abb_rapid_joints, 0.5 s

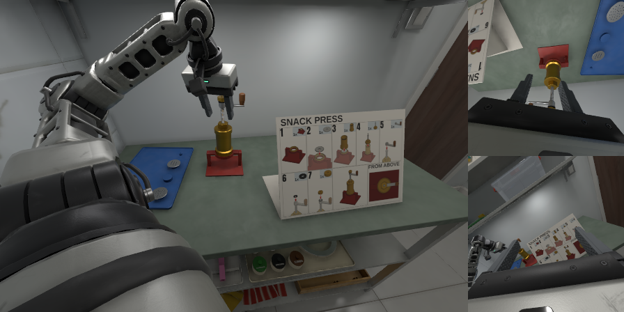R joints 55 45 -7 135 -106 68 40, 407 -124 1218, 68 73 -7, 68 -67 -31, 110. L joints -7 91 42 121 -90 108 -121, 345 423 1062, 32 17 -93, -51 86 -1, 52. Torso joints 343. Base. Head 50 36. Camera 96 67 1232, 52 62 -59, 76 -64 0
T_ROB_R: MoveAbsJ [55.0,44.6,-7.4,135.1,-106.3,67.7,40.3], vmax, fine, tool0;
T_ROB_R: g_MoveTo 110.0;
T_ROB_L: MoveAbsJ [-7.3,90.9,41.8,120.7,-89.9,108.2,-121.2], vmax, fine, tool0;
T_ROB_L: g_MoveTo 52.4;
Set_torso [343.2];
Set_base [0.0,0.0,0.0];
Set_head [49.9,35.9];

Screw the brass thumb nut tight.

Stop;
